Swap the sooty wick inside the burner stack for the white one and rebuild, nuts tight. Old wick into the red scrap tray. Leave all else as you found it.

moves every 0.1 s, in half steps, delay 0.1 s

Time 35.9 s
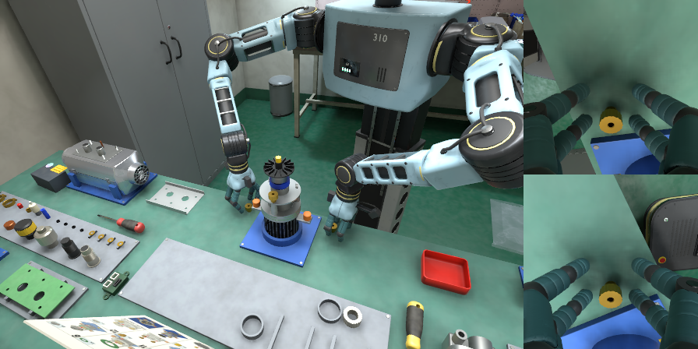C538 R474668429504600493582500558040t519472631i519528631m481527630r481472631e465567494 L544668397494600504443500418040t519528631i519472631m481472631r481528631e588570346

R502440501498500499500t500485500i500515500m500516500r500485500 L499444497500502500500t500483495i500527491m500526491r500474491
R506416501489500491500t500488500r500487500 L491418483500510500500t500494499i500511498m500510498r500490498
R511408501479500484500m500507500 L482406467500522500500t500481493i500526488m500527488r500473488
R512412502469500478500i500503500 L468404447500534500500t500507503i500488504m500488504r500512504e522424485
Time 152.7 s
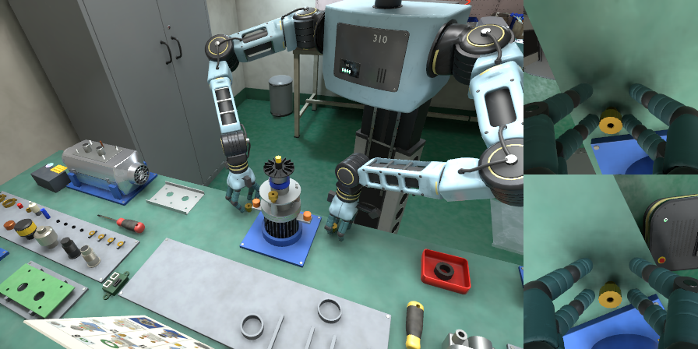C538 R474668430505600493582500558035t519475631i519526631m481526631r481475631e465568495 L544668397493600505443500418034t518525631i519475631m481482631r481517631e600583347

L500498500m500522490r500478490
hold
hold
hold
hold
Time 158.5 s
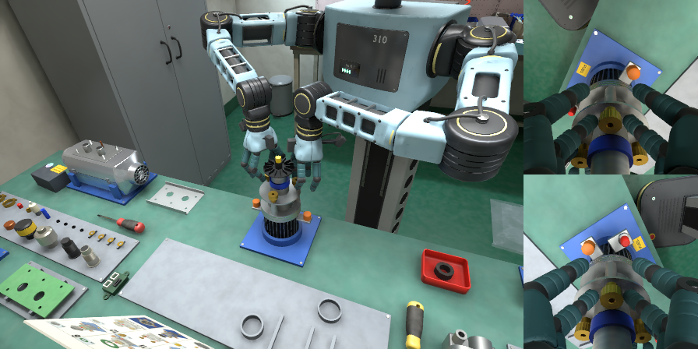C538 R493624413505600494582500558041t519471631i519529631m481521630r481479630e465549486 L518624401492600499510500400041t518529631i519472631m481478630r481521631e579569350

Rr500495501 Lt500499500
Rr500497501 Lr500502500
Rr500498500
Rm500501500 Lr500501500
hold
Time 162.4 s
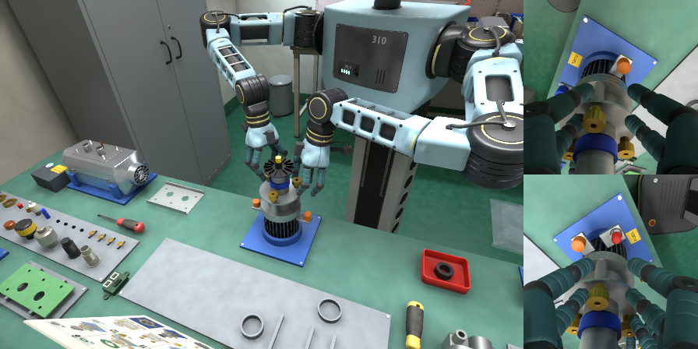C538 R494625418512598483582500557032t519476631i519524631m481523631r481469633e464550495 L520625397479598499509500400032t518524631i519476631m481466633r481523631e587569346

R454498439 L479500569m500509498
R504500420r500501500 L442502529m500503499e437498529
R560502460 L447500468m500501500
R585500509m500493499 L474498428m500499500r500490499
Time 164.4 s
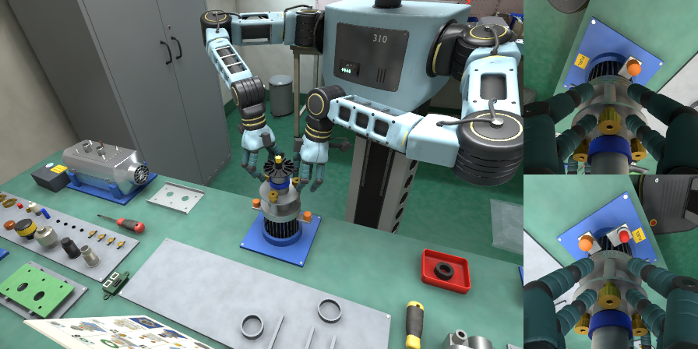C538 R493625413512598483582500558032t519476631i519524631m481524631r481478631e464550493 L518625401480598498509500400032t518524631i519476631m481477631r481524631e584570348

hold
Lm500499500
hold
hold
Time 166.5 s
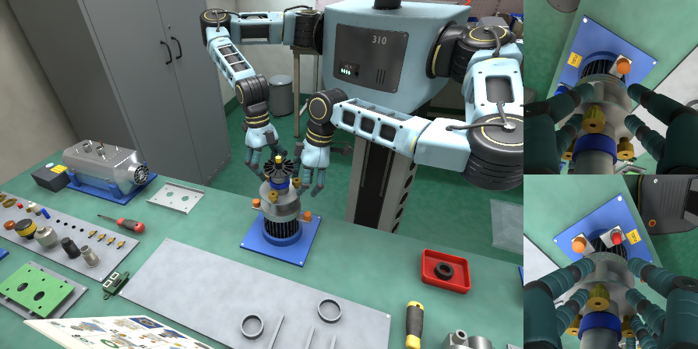C538 R494625418512598483582500557032t519476631i519524631m481523631r481470632e464549495 L520625397479598499509500400032t518524631i519476631m481465632r481523631e587570346

R454498439e504498445 L479500569m500510498
R504502420r500501500e507494419 L442502529m500503500
R559500458e507492439 L447500468
R586498507 L474498428r500491499
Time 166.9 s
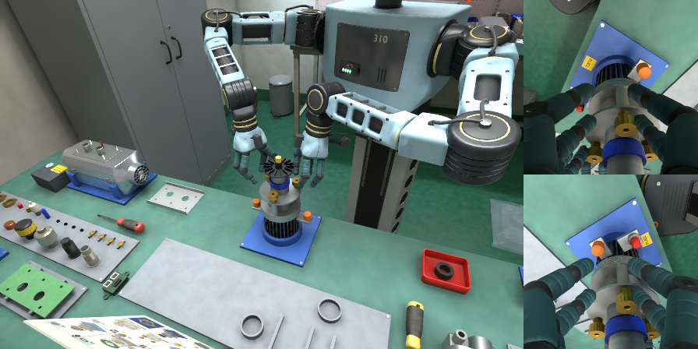C538 R489625411513598484581499558032t519476631i519524631m481534632r481476631e464549492 L518625405480598497510499400032t518524631i519476631m481477631r481534632e581571349

R552500558m500489499 L527498433m500499500r500489499
R501498579m500496499 L563498469r500496500
R446498545 L559498534r500499500
R424498491r500508499 L532500573m500513498r500501500
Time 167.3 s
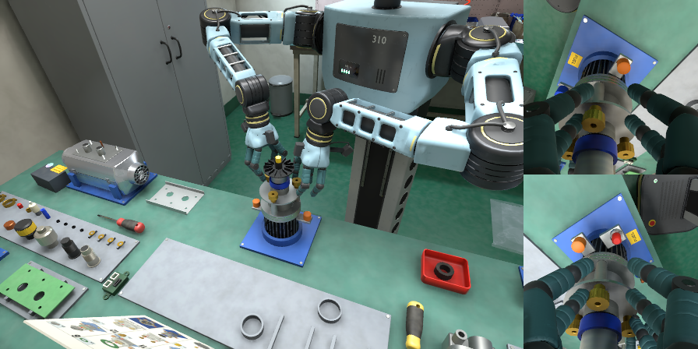C538 R494625418512598483582500557032t519476631i519524631m481524631r481470632e464548495 L520625397479598498509500400032t518524631i519476631m481465632r481523631e587570346

R452498438 L480500567m500510499
R504500420e507498419 L442502529m500503500e435496530
R559500458e507490439 L447500468e483490506
R586498507m500495500 L474498428m500499500r500491499e531486483
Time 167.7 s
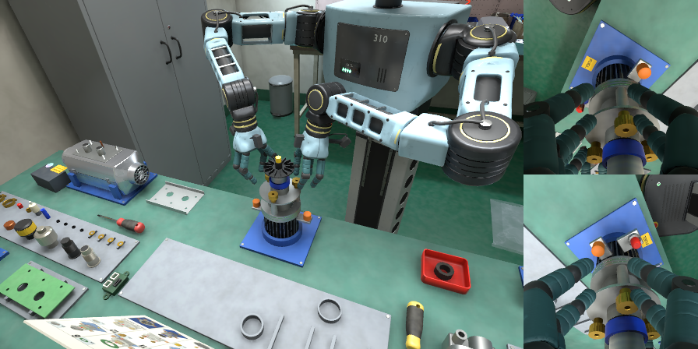C538 R488625413512598484581499558032t519476631i519524631m481529631r481476631e464550492 L520625406480598497510499400032t518524631i519476631m481477631r481532632e581571349

R552500558m500489499r500499500 L526498430r500489499
R501498579m500496500 L563498469r500496500
R447496544r500502499 L559498534r500499500
R424498491r500508498 L531500575m500513498r500501500
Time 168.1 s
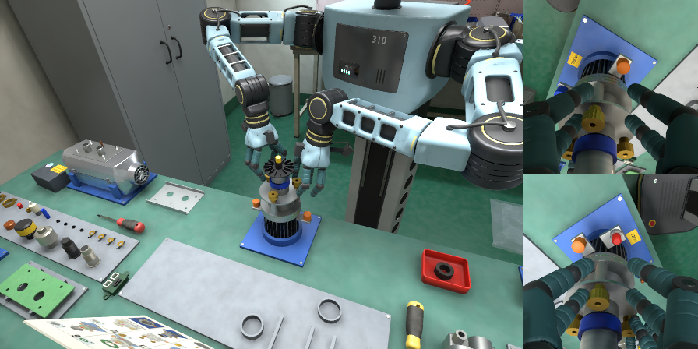C538 R494625418512598483582500557032t519476631i519524631m481524631r481470632e464548495 L520625397479598498509500400032t518524631i519476631m481465632r481523631e587570346

R454500439r500504499 L477500568m500510498
R504502420e507496419 L442502529m500503500
R559502458 L447500468
R586498507 L476498429r500490499
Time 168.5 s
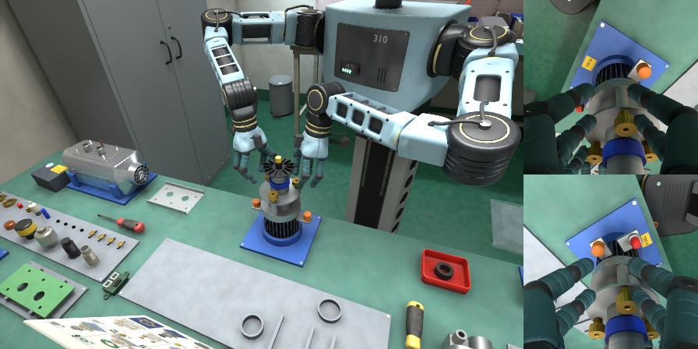C538 R488625413512598484581499558032t519476631i519524631m481529632r481476631e464549492 L520625406480598497510499400032t518524631i519476631m481477631r481533632e581571349

R552500558m500489498 L528498431r500489498
R501496579m500496499 L564496468r500496499
R447496544r500502500 L559498534m500503499r500499500e517498494
R424498491r500508499 L529500574m500513498r500501500
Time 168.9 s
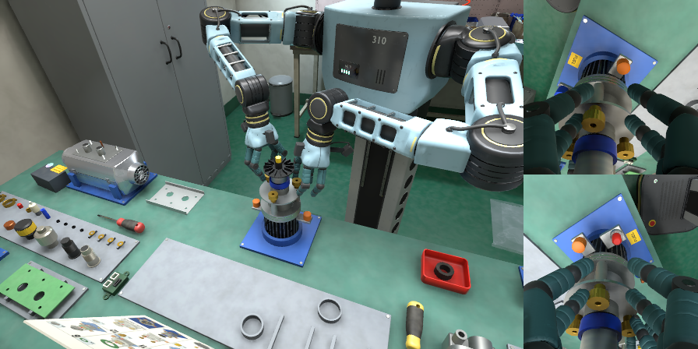C538 R494625418512598483582500557032t519476631i519524631m481524631r481470632e464548495 L520625397479598499509500400032t518524631i519476631m481465633r481523631e587571346

R453500437 L477500568m500510498
R504502420r500501500 L440502528m500503499
R559500458 L447500468
R586498507 L476498429m500499500r500491499
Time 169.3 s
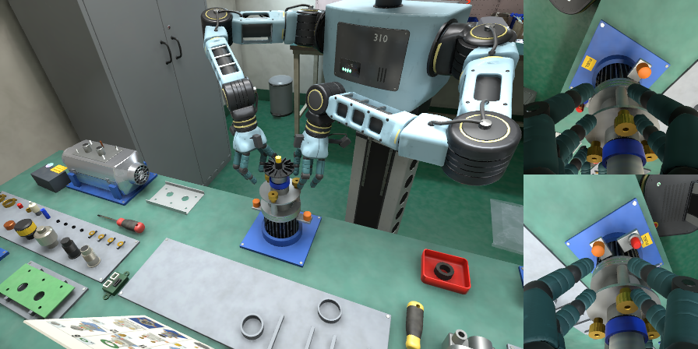C538 R489625411513598484581499558032t519476631i519524631m481534632r481476631e464549492 L518625405480598497510499400032t518524631i519476631m481477631r481534632e581571349

R552500558m500489499e498492536 L528498431r500489499
R501498579m500496500e496492576 L564498468r500496500
R447496544m500499500 L559498534m500503500r500499500
R425498490r500508499 L531500575m500513499r500501500e462506518
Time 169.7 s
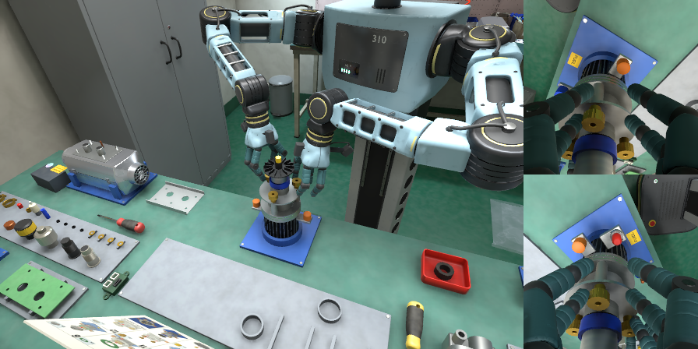C538 R494625418512598483582500557032t519476631i519524631m481524631r481470632e464547495 L520625397479598498509500400032t518524631i519476631m481465632r481523631e587570346

R453498437r500504499 L477500568m500510499
R500502419 L443502532m500503499
R532502456 L458500490
R542498499 L490498469m500499500r500491499
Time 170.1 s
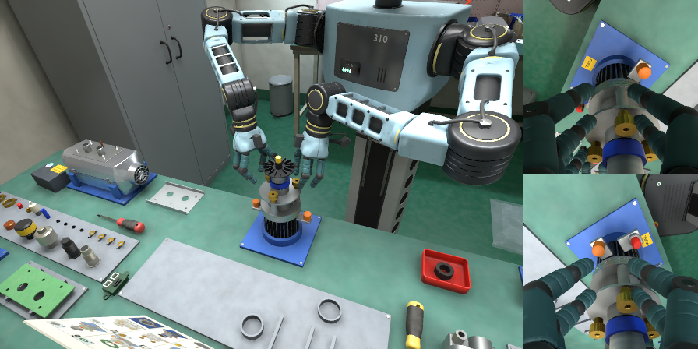C538 R488625411513598484581499558032t519476631i519524631m481534632r481476631e464548492 L518625406480598497510499400032t518524631i519476631m481477631r481534632e581571349

R529500521m500487498r500499500 L513498468r500487498
Rm500488498
Rm500494499 L510498494r500498500
Rm500499500 Lr500501500
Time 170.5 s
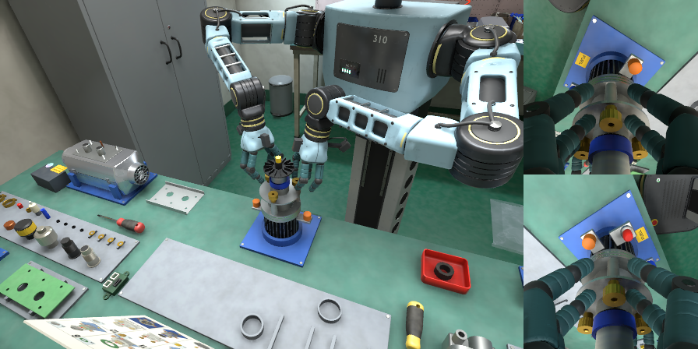C538 R493625413512598483582500558032t519476631i519524631m481522631r481476631e464548492 L518625401479598498509500400032t518524631i519476631m481476631r481522631e583571348

Rm500502501
hold
hold
Rm500501500
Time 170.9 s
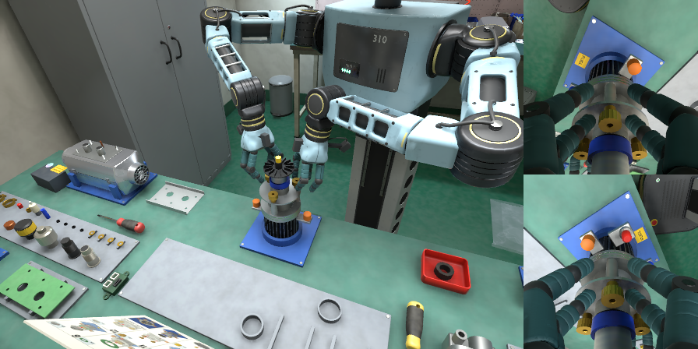C538 R493625413512598483582500558032t519476631i519524631m481523631r481476631e464548492 L518625401479598498509500400032t518524631i519476631m481476631r481524631e583571348

R505498503 L503498502
hold
R503498502
hold
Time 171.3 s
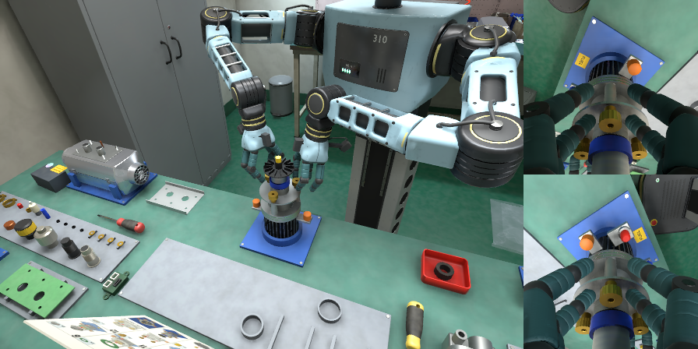C538 R493625413512598483582500558032t519476631i519524631m481524631r481476631e464547492 L519625401479598498509500400032t518524631i519476631m481476631r481524631e583571348

hold
R506498533 L524500482
R503498559 L541500473
R473498535 L538498510
R444498484 L514498556
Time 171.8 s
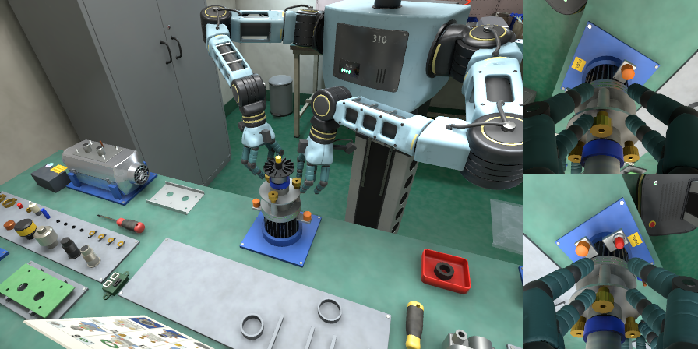C538 R493625418512598483582500558032t519476631i519524631m481524631r481476631e464547496 L522625399479598498509500400032t518524631i519476631m481474631r481524631e587570346

R462500437e503498446 L471500562
R508502422 L437502529
R561500461 L446500469
R586498510m500493499 L474498428r500491499
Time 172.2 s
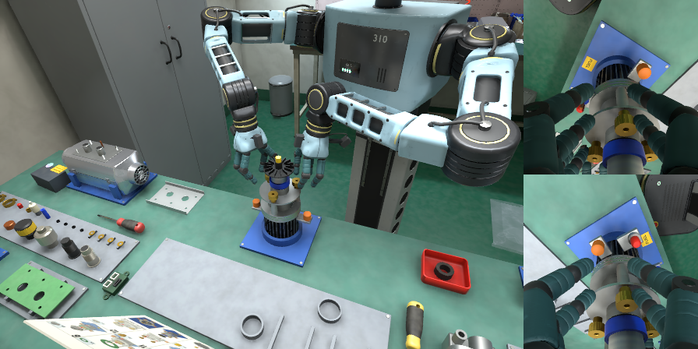C538 R489625411513598484581499558032t519476631i519524631m481534632r481476631e464548492 L518625406480598497510499400032t518524631i519476631m481475631r481534632e581572349

R551498559m500490498 L527498433r500489499
R501498579m500496499 L563498469r500496500
R447498544m500499500r500503500 L559498534r500499500e518498492
R424498491r500510499 L529500574m500513498r500501500
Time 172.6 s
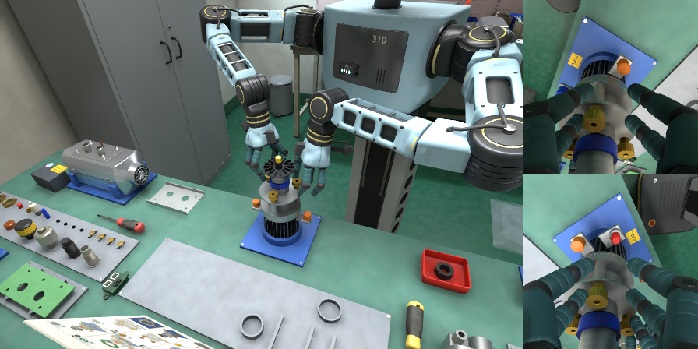C538 R495625418512598483582500557032t519476631i519524631m481524631r481469632e464547494 L521625397479598498509500400032t518524631i519476631m481466632r481523631e587571346

R452498438 L477500568
R504500420r500502500e508500417 L440502528m500503500
R560502460e508490442 L447500468
R585500509 L476498429m500499500r500491499
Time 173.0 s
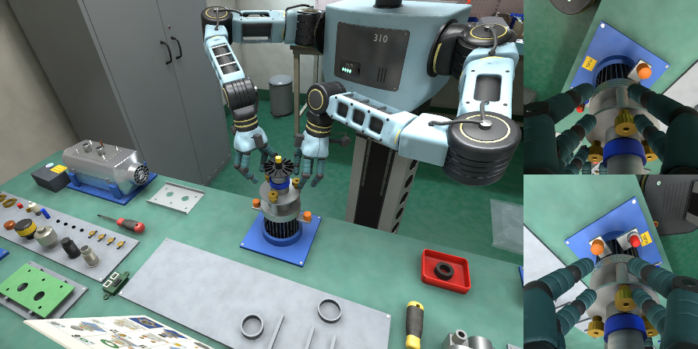C538 R489625411513598484581499558032t519476631i519524631m481533632r481477631e464548492 L518625406480598497510499400032t518524631i519476631m481477631r481534632e581571349

R551500559m500490499 L527498433r500489499
R500496581m500496499 L563498469r500496500
R446496545m500499500r500502499 L559498534r500499500
R423498493r500509498 L531500575m500513499r500501500e465506517
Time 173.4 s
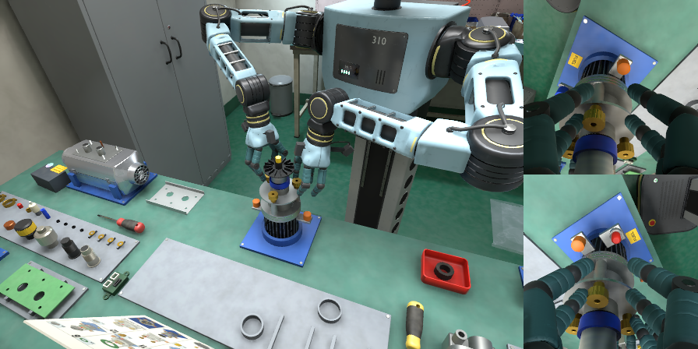C538 R495625418512598483582500557032t519476631i519524631m481523631r481469633e464546494 L521625397479598499509500400032t518524631i519476631m481465632r481523631e587571346

R454500439 L479500569m500509499
R504502420r500502500 L440502528m500503500
R559502458 L447500468
R585500509e505486480 L474500428r500491499
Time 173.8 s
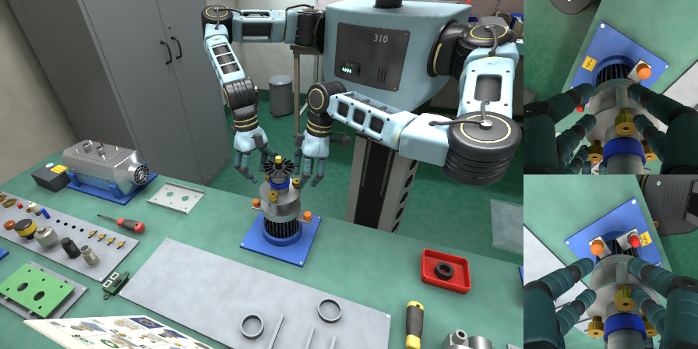C538 R490625411513598484581499558032t519476631i519524631m481533632r481476631e464547492 L518625406480598497510499401032t518524631i519476631m481477631r481534632e581571349

R551500559m500490499 L524500433r500489499
R500498581m500496499 L563498469r500496499
R446496545m500499499r500502499 L559498534r500499500
R424498491r500509498 L531498575m500513498r500501500
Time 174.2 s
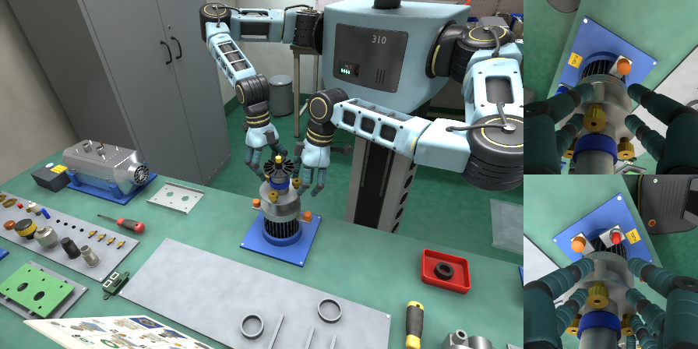C538 R495625418512598483582500557032t519476631i519524631m481523631r481469632e465545494 L521625397479598498509500400032t518524631i519476631m481466633r481523631e587571346

R454498439m500501500 L479500569
R504502420r500502500 L440502528m500503499
R560502460 L447502468m500499500
R585498509m500494500e505486480 L473500430m500499500r500491499
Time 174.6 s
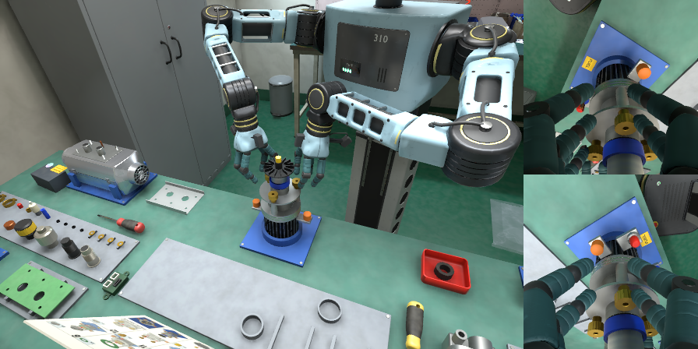C538 R489625411512598484581499558032t519476631i519524631m481533632r481476631e465547492 L518625406480598497510499401032t518524631i519476631m481477631r481534632e581572350

R551500559m500490499 L525500432r500489499
R501496579m500496500 L563498469r500496500
R447498544m500499500 L560498532r500499500e518498492
R424498491 L531498575m500513498r500501500
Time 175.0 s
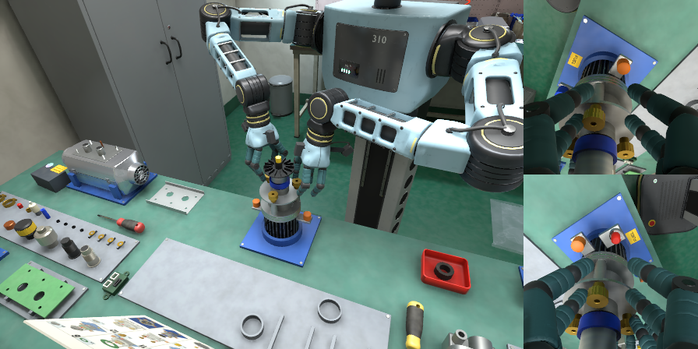C538 R495625418512598483582500557032t519476631i519524631m481523631r481469632e465545494 L520625397479598499509500400032t518524631i519476631m481465632r481523631e587571347

R452500438r500506499 L479500569
R503502421r500502499 L440502528m500503500
R560502460e508490442 L447500468
R588498507r500499500 L474498428m500499500r500491499
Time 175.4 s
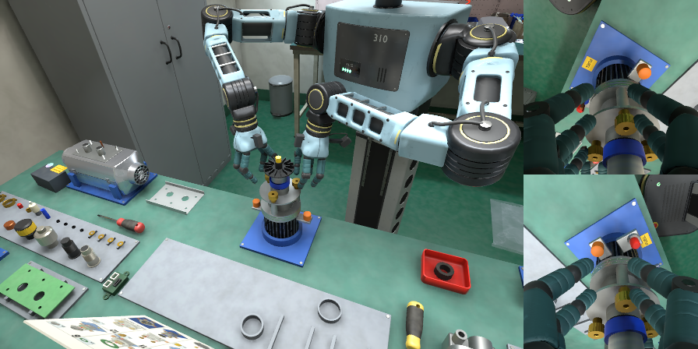C538 R489625412513598484581499558032t519476631i519524631m481532632r481477631e465547492 L518625406480598497510499400032t518524631i519476631m481477631r481534632e581572350

R554500554m500491499 L528498431r500488498
R502496577m500496499 L564498468r500496499
R446496545m500499500 L559498534r500499500
R423498493r500510499 L530500577m500514499
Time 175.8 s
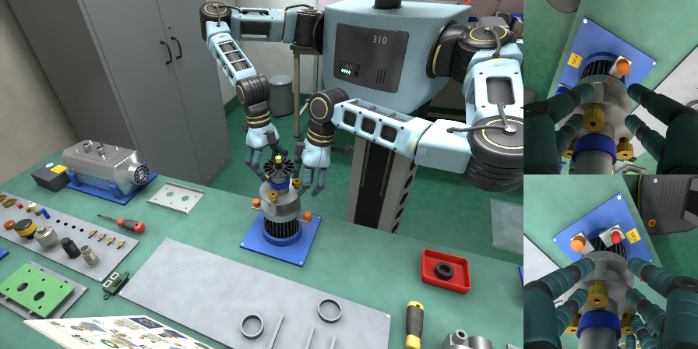C538 R495625418512598483582501557032t519476631i519524631m481524631r481468632e465545493 L521625397479598499509500400032t518524631i519476631m481465632r481523631e587571346

R453500441r500506499 L479500569m500510499
R500502419r500502500e508496422 L443502532m500503500
R532500456e507492447 L459500488e476492509
R539498499m500494499 L488498468
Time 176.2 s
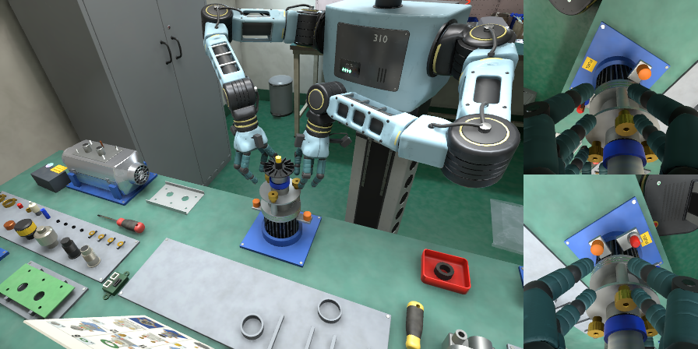C538 R489625411513598484581499558032t519476631i519524631m481534633r481476631e465546491 L519625406480598497510499401032t518524631i519476631m481477631r481534632e581573350

R526500524m500488498 L510498471r500487498
R516498525m500490498 L513498485r500493499
Rm500496499 L509498496r500498500
Rm500501500 Lr500501500
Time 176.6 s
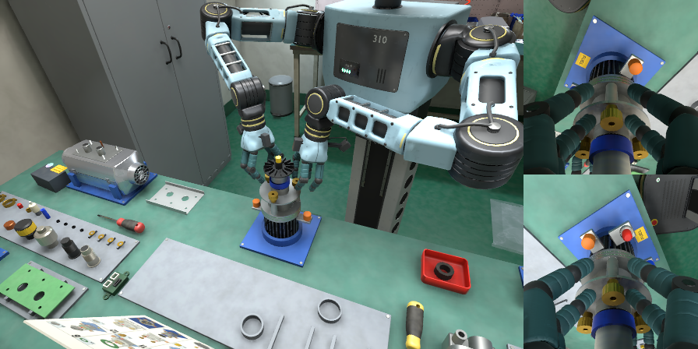C538 R493625413512598483582500558032t519476631i519524631m481523631r481476631e465545491 L518625402479598498509500400032t518524631i519476631m481477631r481523631e583571348

hold
hold
hold
R507498536 L524498482
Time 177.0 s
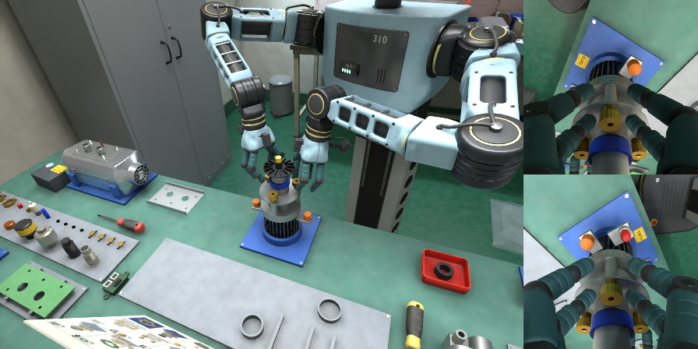C538 R493625413512598483582500558032t519476631i519524631m481524631r481476631e465545491 L519625401479598498509500400032t518524631i519476631m481477631r481524631e584571348

R505498560 L541498473
R473498535 L536498509
R444500484 L514500556
R462500437 L470500561
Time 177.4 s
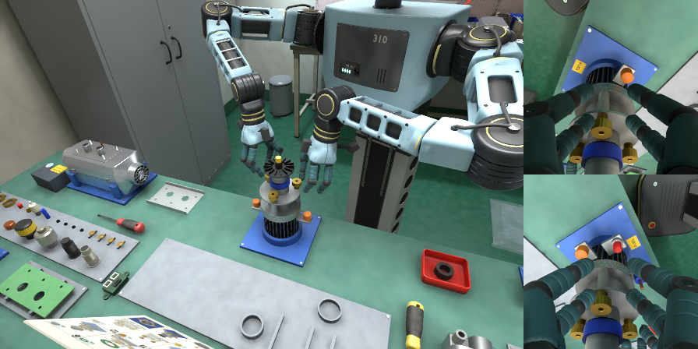C538 R491625419512598483582500558032t519476631i519524631m481524631r481476631e465545497 L524625400479598498509500400032t518524631i519476631m481475631r481524631e588571346

R508502422 L437500529
R561500461e508490442 L446500469
R587498508m500494500e505484480 L472498429r500492499
R550502558m500491499e498486536 L523502432r500489499
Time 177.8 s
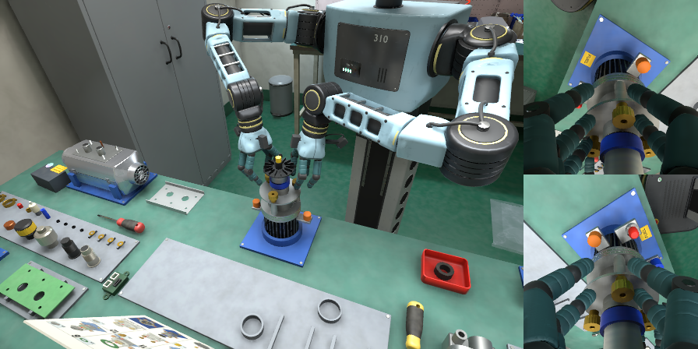C538 R493625410512598483581500558032t519476631i519524631m481529632r481476631e465546489 L516625403480598498510500400032t518524631i519476631m481476631r481529632e580572350

R498498580m500496500 L562498468r500496500
R446496545m500499500 L559498534r500499500
R426496492r500509498 L533498576m500514498r500501500e466506515
R454498439r500504499 L481498570m500510498
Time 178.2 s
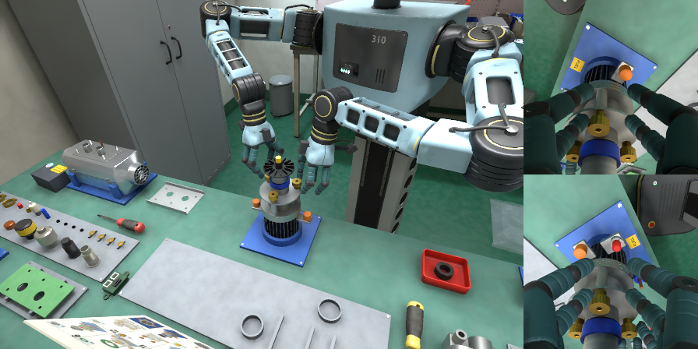C538 R492625419512598482582500557032t519476631i519524631m481524631r481474632e465544496 L523625400479598498509500400032t518524631i519476631m481472632r481523631e588572346

R504502420 L440502528m500503499
R559502458 L446502465
R585498509m500494499 L473500427m500499500r500492499
R550500561m500491498e498488536 L524498433r500490499
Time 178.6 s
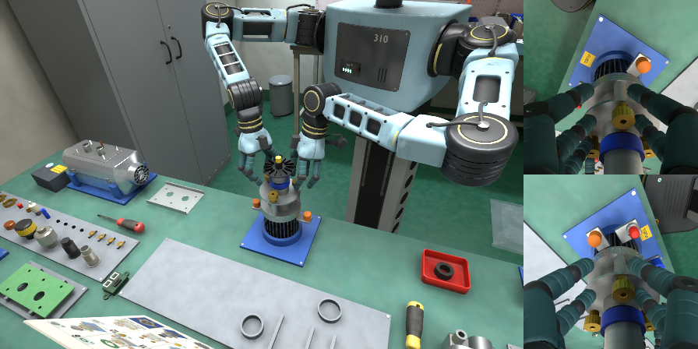C538 R493625410512598484582500558032t519476631i519524631m481529632r481476631e465545488 L516625403480598498510500400032t518524631i519476631m481477631r481529632e580572350

R500498581m500496499e494492575 L563496471r500496499
R446496545m500499500 L559498534r500499500
R426498492r500509498 L534498574m500514498
R454498439 L482500568
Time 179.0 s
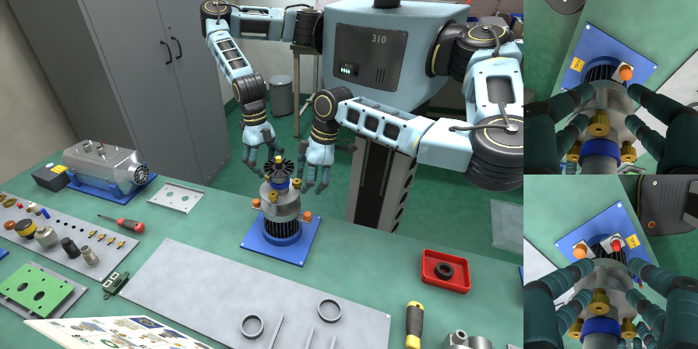C538 R492625419512598482582501557032t519476631i519524631m481524631r481474631e465544496 L523625400479598498509500400032t518524631i519476631m481472631r481523631e588571346

R504502420r500501500 L440502528m500503500
R558502459 L447502468
R583498508e504482484 L472498429m500499500r500492499
R550500561m500491498 L524498433m500499500r500490499
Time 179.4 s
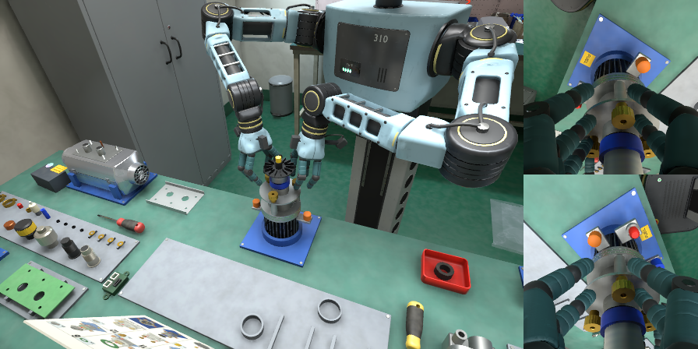C538 R493625410512598484582500558032t519476631i519524631m481529632r481476631e465545488 L516625403480598498510500400032t518524631i519476631m481477631r481529632e580573350

R500496581m500497499 L563496471r500497499e564490472
R446496545 L559498534e518498492
R424498491r500509498 L535498573498498499500m500513498r500501500
R454500439r500505499 L496502551500484500500m500510499
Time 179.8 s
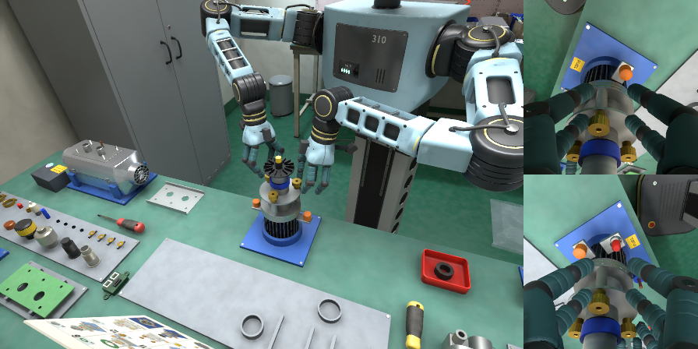C538 R492625419512598482582501557032t519476631i519524631m481524631r481473632e465543496 L523625400479598498509500400032t518524631i519476631m481472632r481523631e588571346

R504502420r500502500 L468504504500470500500m500503500
R558502459 L469504482500458500500
R586498503499498502500 L482500487500456500500m500499500
R550500522499486502500m500489499 L498500496502468501500
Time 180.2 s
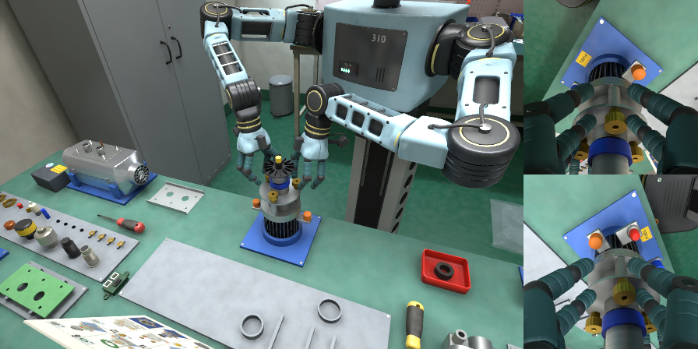C538 R492625410512598483581500558032t519476631i519524631m481530631r481476631e465544488 L519626403480598494525499403032t518524631i519476631m481477631r481525631e582573349

R496500519499470502500m500496500
R467500506500458500500m500499500 L501498505500492500500
R469502501501456498500
R485500498500468500500
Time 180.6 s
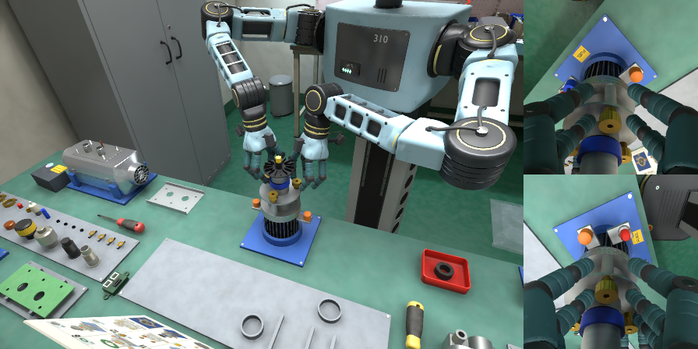C538 R493625413514598486571500571032t519476631i519524631m481524631r481476631e465544489 L519625403481598493536500407032t518524631i519476631m481476631r481525631e580574350

R497500498500482500500
R503498499
hold
hold
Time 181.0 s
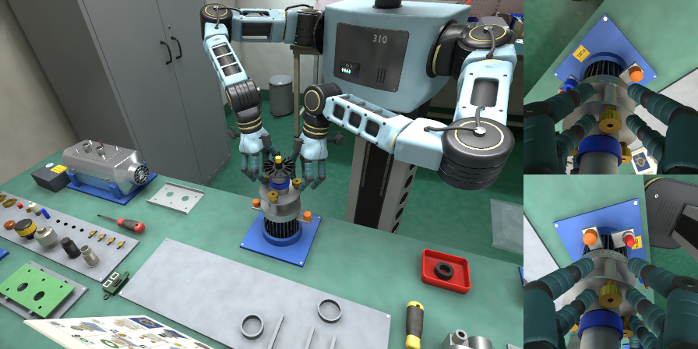C538 R492626412516598487563500578032t519476631i519524631m481524631r481476631e465545489 L519625403481598492537500407032t518524631i519476631m481476631r481525631e580574350

hold
hold
Lm500509500r500492500
Lm500520494r500481495
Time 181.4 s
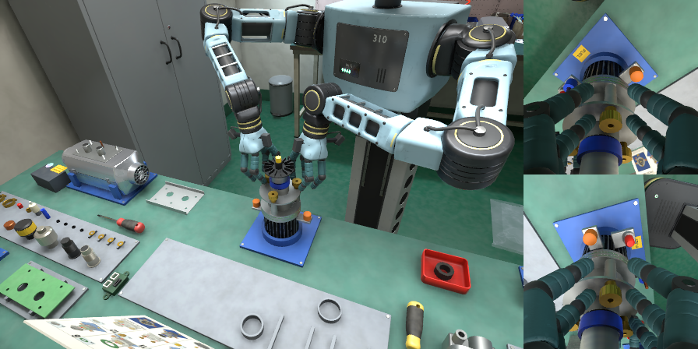C538 R492626412516598487563500578032t519476631i519524631m481524631r481476631e465545489 L518626403481598492536500407032t518524631i519476631m481476631r481524631e580574350

Lm500522492r500478492
Lm500505500r500478491
Lm500519494r500478491
Lr500479491
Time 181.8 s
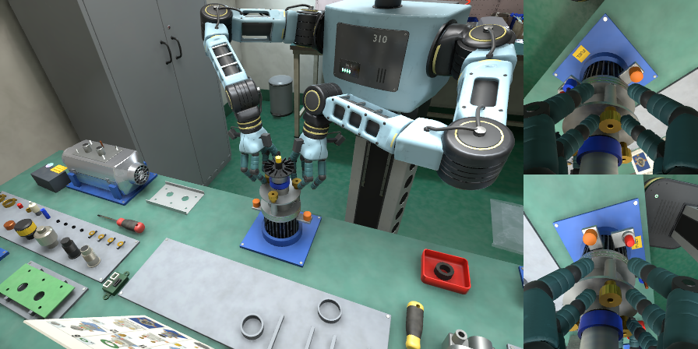C538 R492625412516598487563500578032t519476631i519524631m481524631r481476631e465545489 L519626403481598492537500407032t518524631i519476631m481481631r481517630e580574350

Lm500521492r500481491
hold
hold
Rm500487500r500514500
Rm500478492r500522492
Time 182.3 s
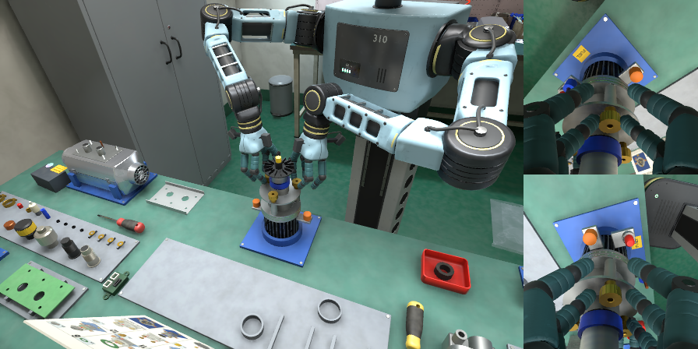C538 R492625412516598487563500578032t519476631i519524631m481523631r481477631e465545489 L519626403481598493537500407032t518524631i519476631m481482631r481517630e580574350

Rm500478492r500522492
Rm500478491r500512498
Rm500478491r500522491
hold
Rm500480491r500523489
